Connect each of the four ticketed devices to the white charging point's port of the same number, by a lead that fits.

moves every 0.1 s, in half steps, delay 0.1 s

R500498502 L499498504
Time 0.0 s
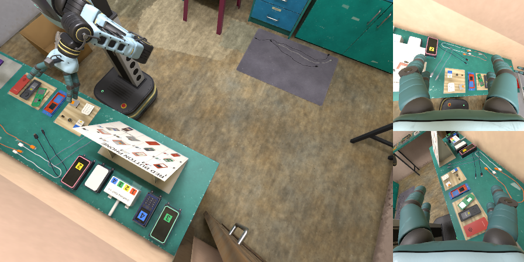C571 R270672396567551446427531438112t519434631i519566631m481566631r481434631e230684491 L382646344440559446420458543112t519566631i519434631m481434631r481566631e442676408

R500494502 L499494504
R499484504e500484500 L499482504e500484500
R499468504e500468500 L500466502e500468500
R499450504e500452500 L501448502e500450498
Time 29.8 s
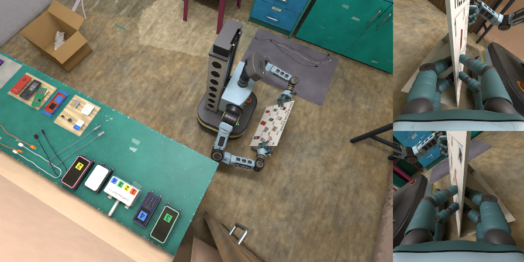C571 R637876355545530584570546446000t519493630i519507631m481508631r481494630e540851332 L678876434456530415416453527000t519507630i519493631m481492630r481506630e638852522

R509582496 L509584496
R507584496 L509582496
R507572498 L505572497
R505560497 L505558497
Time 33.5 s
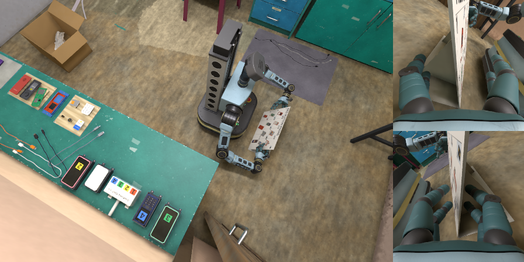C571 R639899354545529585571546447045t519467637i519528636m481527636r481472636e549858337 L681899433456528415416454528112t519566631i519434631m481434631r481566631e640858511

Rt500484496i500523495m500521495r500477495
Rr500486496
hold
R499498498t500511499i500491499m500490499r500509499 L501498502t500487501i500512500m500512500r500488500
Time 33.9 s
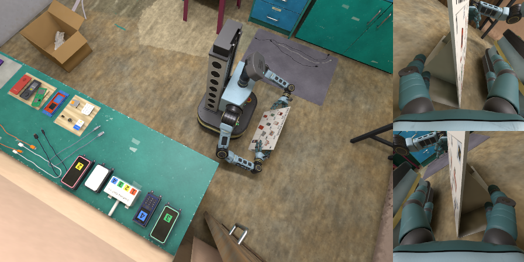C571 R639899354545529585571546447112t519435632i519563632m481563632r481437632e549858337 L681899433456528415416454528112t519566631i519434631m481434631r481566631e640858511

R498496493 L504496507
R493492478i500490499m500489499r500511499 L514492520t500488500i500512500m500511500r500488500
R489484460t500510499i500491499m500490499r500510499 L524484535t500490499i500511499m500510499r500489499
R483474442t500511498i500490499m500489498r500510499 L536474548t500490498i500511500m500510500r500489500
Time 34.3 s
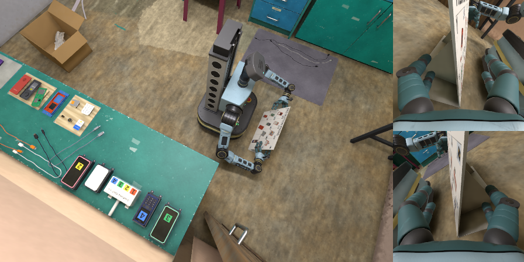C571 R639899353545529585571546447093t519446631i519555632m481554631r481445632e549858337 L681899434456528415416454528092t519553632i519445631m481445632r481555631e640858511

R482464430498502501500t500512494i500489496m500488493r500512494 L544466558502500500500t500489492i500511495m500511497r500489495
R484448428494506507500t500514486i500488490m500486487r500513488 L546448555510498500500t500485485i500512488m500511490r500487488
R490426438488510516500t500516483i500484484m500483483r500518482 L543426543522496503500t500484483i500517482m500513485r500483482
R498400450482518524500t500513486i500485484m500486486r500514485e453440449 L538400530536492505500t499487486i500515484m500515483r500486484
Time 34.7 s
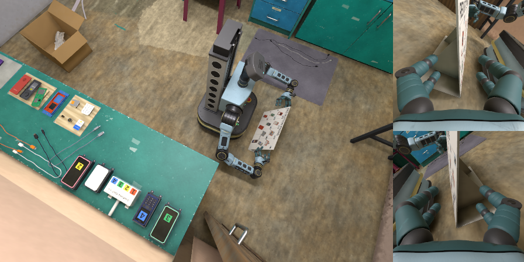C571 R636894342546530584570546445067t519460625i519543628m481541626r481458627e548855333 L688894442456530415416453527065t519539624i519458628m481457629r481542628e643855514

R505376464475526533500t500510490i500488487m500490489r500511488 L531378516548488505500t500491491i500511488m500513487r500489488
R510364474473532537500t500509495i500491491m500492493r500508493 L525366506556484507500t500492495i500509492m500510490r500491492e534422556
R516358477471538536500t500509497i500492495m500492496r500508496 L521362499558480506500t500490498i500508496m500509494r500492496
R524376479471542534500t500509499i500491497m500491498r500509498 L511378482558478506500t500493500i500510498m500508497r500491498
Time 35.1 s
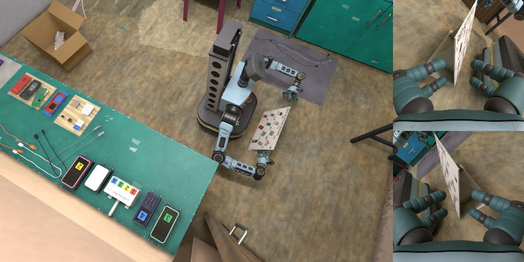C571 R637876335549549573554549431036t519475610i519527612m481526611r481474611e540843324 L694876446460548422416447510035t519525610i519473611m481473612r481527611e647845522

R534408479469546534500i500491499m500494499r500508499 L492406457555476503500t500495500i500506499m500509499r500494499
R546446478468552531500t500503500i500494499m500495499 L473440425553474503500i500506500m500506500r500494500
R559480475467558527500t500501500i500498499r500502499 L455472398549474500500i500501499m500501499r500499499
R567502471466562523500t500504498i500495497m500493497r500506497 L443494379548472499500t500496498i500504497m500503497r500496497
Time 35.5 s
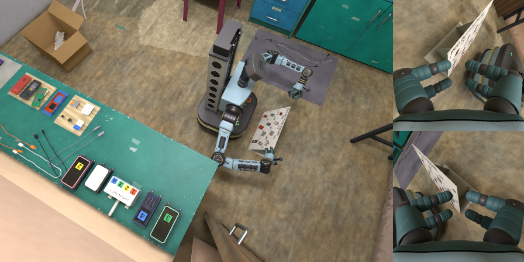C571 R642860331552570549525542413018t519484609i519518609m481518609r481482609e539829316 L694860441467571437418446482019t519517609i519482609m481482610r481518609e655835524

R573512470467566517500t499500500i500499500m500499500r500501500 L435504369546472497500t500499500i500501500m500502500r500499500
R575516471466568512500t500499500 L432508364547470495500
R575516473464568506500t500498501 L433508362545470494500m500501501
R572514474465566500500m500501501 L433508362543468492500
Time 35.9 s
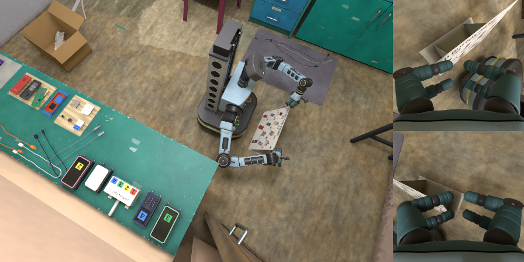C571 R653862325554583516488526404015t518485609i519516608m481515608r481485608e548830315 L685860421476586455422455456015t519515609i519484608m481484609r481516608e663837509

R565512477466562496500 L430506364544468490500
R554508482471552493500 L430506366542468488500
R538506489479538493500 L430506366543468486500
R522504495487522495500 L433506370541468485500
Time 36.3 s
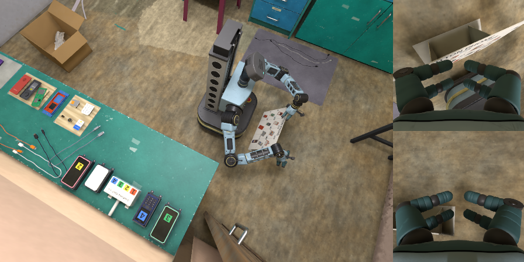C571 R664864320554582482456509411016t518484609i519516609m481516609r481484609e561837318 L674862399486596475431473433016t519516609i519484609m481484609r481517609e669837483

R511502498 L435504377537470484500
L444504400529474484500
L459502430519482488500
L475502459510488492500
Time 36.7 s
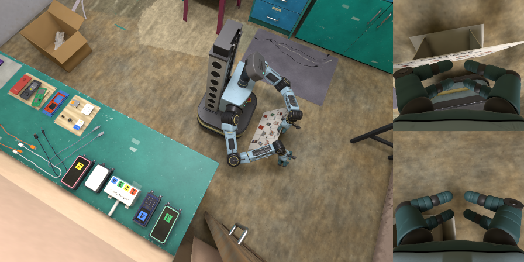C571 R667864319553580472448505415016t518484609i519516609m481516609r481484609e565839319 L665863380497600495442494419016t519516609i519484609m481484609r481517609e665831455

hold
hold
L498500500500500500500
hold
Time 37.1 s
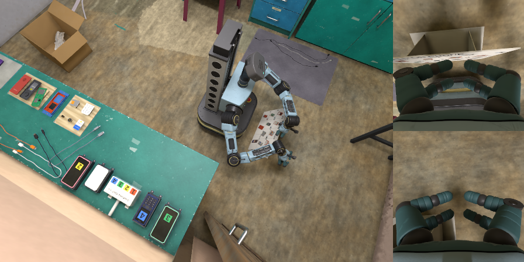C571 R667864319553580472448505415016t518484609i519516609m481516609r481484609e565839319 L662863375501600500446500416016t519516609i519484609m481484609r481517609e662829448

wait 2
R500496500 L498496500
R500488500e500492500 L498488500e502486500
R500480500e500482500 L500480500e502476500
R500470502e500472502 L500470502e502468500
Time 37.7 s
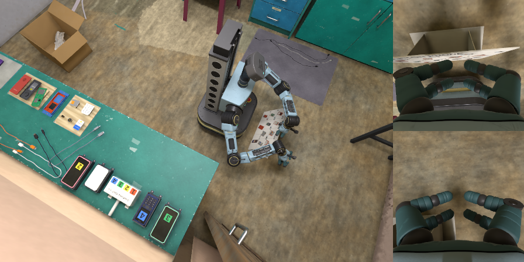C571 R667864319553580472448505415016t518484609i519516609m481516609r481484609e565839319 L662862375500600500446500416016t519516609i519484609m481484609r481517609e662829448

R500462502e500462502 L500462502e500462500
R500452502e500454502 L500452502e500454500
R500444500e502448500 L500444500e500446500
R500436500e502444499 L500436500e500442498
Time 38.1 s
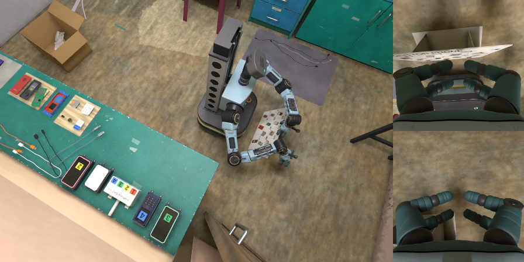C571 R667857319553580472448505415016t518484609i519516609m481516609r481484609e565833319 L662856375500600500446500416016t519516609i519484609m481484609r481517609e663823448

R500434500e502444499 L500434500e500442498
R498436501e502444499 L500436502e500442498
R498440501e502446500 L500442502e500444500
R500444502e502446500 L500444502e500446500
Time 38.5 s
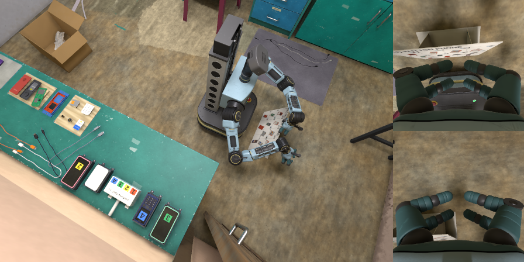C571 R667847319553580472448505415016t518484609i519516609m481516609r481484609e565824319 L662846375500600500446500416016t519516609i519484609m481484609r481517609e663813448

R500444500e502446500 L500444502e500446500
R500446500e502448500 L500446502e498448500
R500444500e502448500 L500446500e498446500
R500446502e500448500 L500448500e498446500
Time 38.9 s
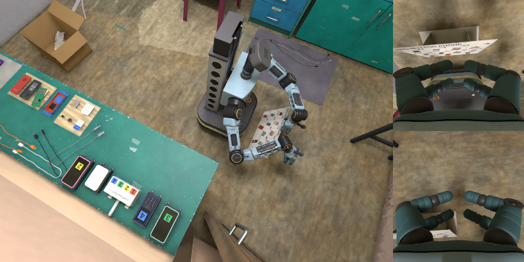C571 R667838319553580472448505415016t518484609i519516609m481516609r481484609e565815319 L662837375500600500446500416016t519516609i519484609m481484609r481517609e663804448

R500444502e502446500 L500444500e500444498
R500444502e502446500 L500444502e500446500
R500444502e500446500 L500444502e500446500
R500446502e500446500 L500446502e500446500
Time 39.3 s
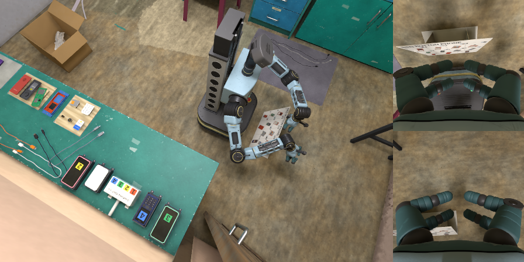C571 R667829319553580472448505415016t518484609i519516609m481516609r481484609e565807319 L662828375500600500446500416016t519516609i519484609m481484609r481517609e663796448

R500446502e500448500 L500448502e500446500
R500446500e500448500 L500448502e498448500
R500446500e500448502 L500446502e498448500
R500444502e502446500 L498442501e498444500
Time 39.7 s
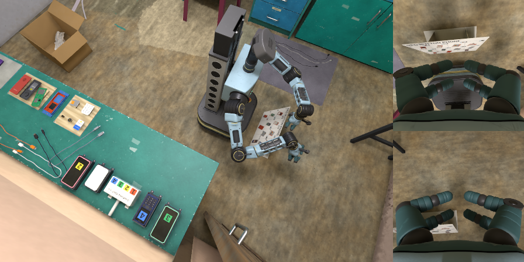C571 R667821319553580472448505415016t518484609i519516609m481516609r481484609e565798319 L662820375500600500446500416016t519516609i519484609m481484609r481517609e663787448

R500444502e502446500 L498444501e500444498
R500444502e502446500 L500444502e500446498
R498446501e500448500 L500446500e500446500
R498446501e500448500 L500448500e498448500
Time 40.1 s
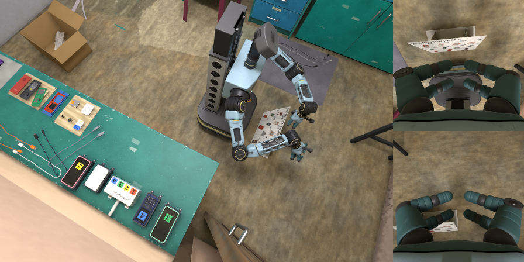C571 R667812319553580472448505415016t518484609i519516609m481516609r481484609e565789319 L662811375500600500446500416016t519516609i519484609m481484609r481517609e663778448

R500444502e502448500 L500446502e499446498
R500446500e502446500 L500446502e500446500
R500444500e502446500 L500444502e500446500
R500444502e502446500 L500444502e500446500
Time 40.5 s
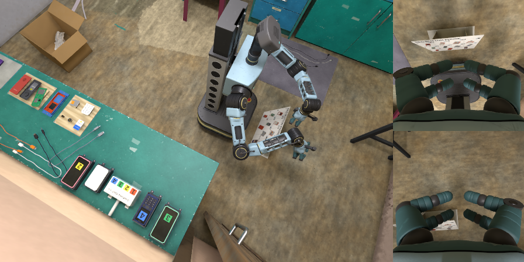C571 R667803319553580472448505415016t518484609i519516609m481516609r481484609e565780319 L662802375500600500446500416016t519516609i519484609m481484609r481517609e663769448

R500442502e502446500 L500444502e500446500
R500444502e502446500 L500444502e500446500
R500446502e502448500 L500446502e500446500
R500446502e502448500 L500446502e499446498
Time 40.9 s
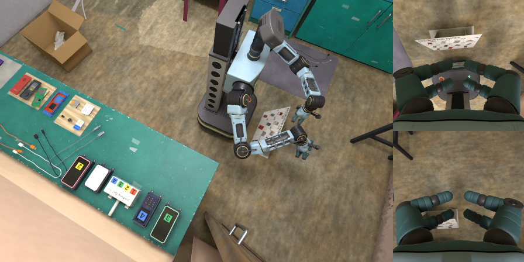C571 R667794319553580472448505415016t518484609i519516609m481516609r481484609e565771319 L662793375500600500446500416016t519516609i519484609m481484609r481517609e663761448

R500446502e501448502 L500446502e498446500
R500442502e502444500 L500444502e498444500
R500442502e500444500 L498442501e500442500
R498442501e500444500 L498444501e500444500
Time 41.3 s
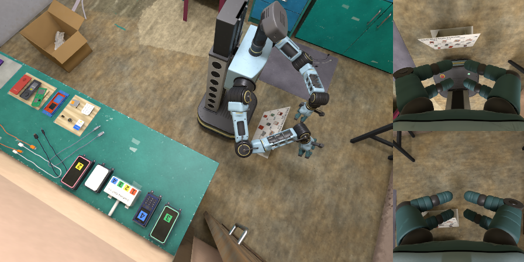C571 R667786319553580472448505415016t518484609i519516609m481516609r481484609e565763319 L662784375500600500446500416016t519516609i519484609m481484609r481517609e663752448

R498448501e500446500 L500448502e500446500
R500454502e500450502 L500454502e498450500
R500462502e500456502 L500462502e498456501
R500470502e500466502 L500472502e498468500
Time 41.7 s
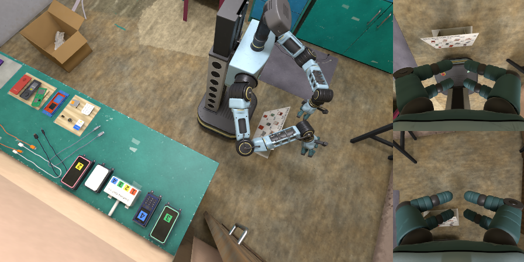C571 R667777319553580472448505415016t518484609i519516609m481516609r481484609e565754319 L662776375500600500446500416016t519516609i519484609m481484609r481517609e663743448

L500482502e500480500
hold
hold
hold
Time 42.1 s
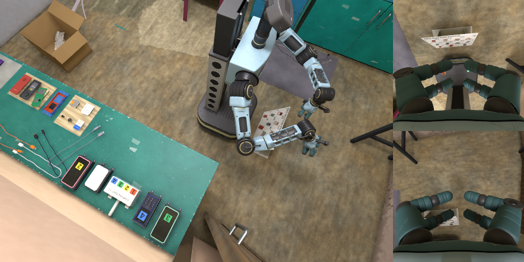C571 R667775319553580472448505415016t518484609i519516609m481516609r481484609e565750319 L662774375500600500446500416016t519516609i519484609m481484609r481517609e663739448

R500494502
R500492502 L500494502
R500486502e502490500 L500488502e498490500
R500480502e502480500 L500480502e498480500
R500470502e502470500 L500470502e498470500
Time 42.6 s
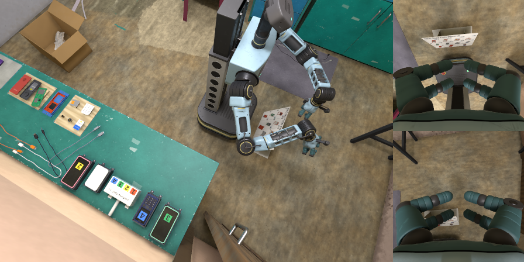C571 R667774319553580472448505415016t518484609i519516609m481516609r481484609e565749319 L662773375500600500446500416016t519516609i519484609m481484609r481517609e663738448

R500462502e502464500 L500462502e500462500
R500452502e502456500 L500454502e500454500
R500444502e502450500 L500444502e500448498
R498436501e504446501 L500436502e500442498
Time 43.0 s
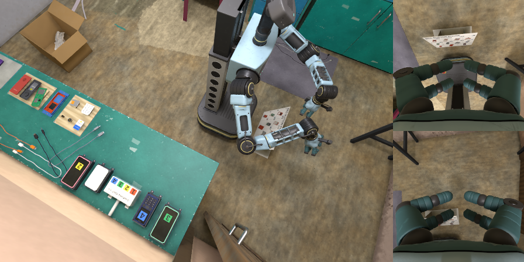C571 R667769319553580472448505415016t518484609i519516609m481516609r481484609e565744319 L662767374500600500446500416016t519516609i519484609m481484609r481517609e663733448

R498434501e504444499 L498434501e500442498
R500438502e504446501 L498438501e500444498
R500440502e504446501 L500440502e500444498
R500444502e502446500 L500442502e500444500
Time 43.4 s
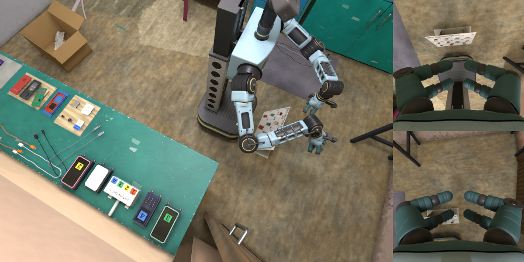C571 R667759319553580472448505415016t518484609i519516609m481516609r481484609e565735319 L662757374500600500446500416016t519516609i519484609m481484609r481517609e663724448

R500444502e502446500 L499444504e500444500
R500446502e502446500 L499446504e500446500
R500444502e502446500 L500446502e498446500
R500442502e502444500 L500444502e499444498
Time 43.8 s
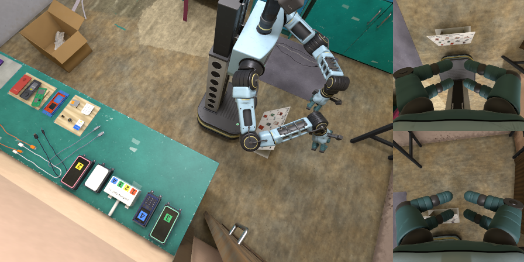C571 R667750319553580472448505415016t518484609i519516609m481516609r481484609e565726319 L662748375500600500446500416016t519516609i519484609m481484609r481517609e663715448

R500442502e502444500 L500444502e499444498
R498442501e502444500 L498442501e500444498
R498444501e502446500 L500444502e500446498
R500444502e502448500 L500444502e500446498
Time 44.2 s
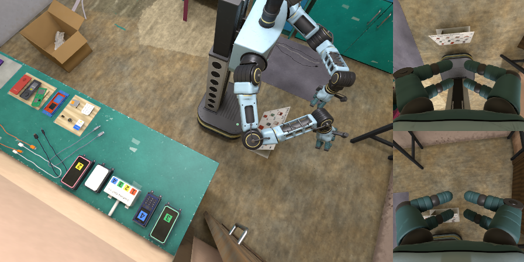C571 R667741319553580472448505415016t518484609i519516609m481516609r481484609e565717319 L662739374500600500446500416016t519516609i519484609m481484609r481517609e663706448

R500446502e502448500 L499446504e500446500
R499446504e502448500 L499446504e500446500
R499446504e502448500 L499446504e500446500
R499446504e502448500 L500446502e499446498
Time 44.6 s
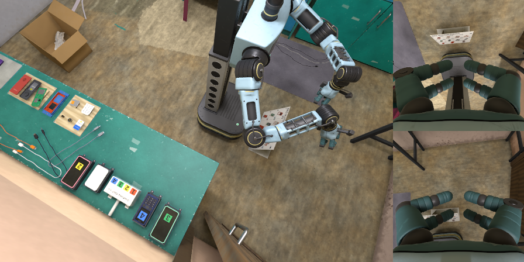C571 R667732319553580472448505415016t518484609i519516609m481516609r481484609e565708319 L662731375500600500446500416016t519516609i519484609m481484609r481517609e663697448

R500446502e502448500 L500446502e499446498
R500446502e502448500 L498446501e499446498
R498446501e502448500 L498448501e498448500
R498446501e502448500 L498448501e498448500
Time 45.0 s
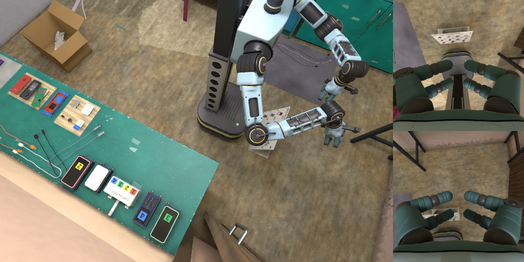C571 R667723319553580472448505415016t518484609i519516609m481516609r481484609e565699319 L662722374500600500446500416016t519516609i519484609m481484609r481517609e663688448

R500444502e502448500 L499446504e500446500
R500446502e502448500 L499446504e500446500
R500446502e502448500 L499446504e500446500
R499446504e502448500 L500446502e499446498
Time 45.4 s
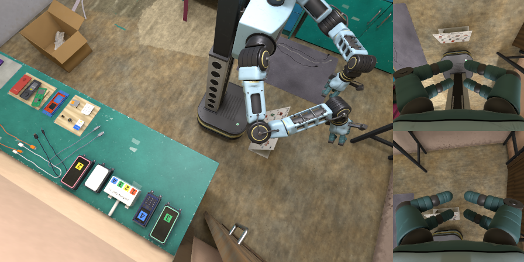C571 R667715319553580472448505415016t518484609i519516609m481516609r481484609e565691319 L662714374500600500446500416016t519516609i519484609m481484609r481517609e663680448

R499444504e502448500 L500446502e499446498
R499444504e502448500 L500446502e499446498
R500446502e502448500 L499446504e500446500
R500446502e502448500 L499446504e500446500
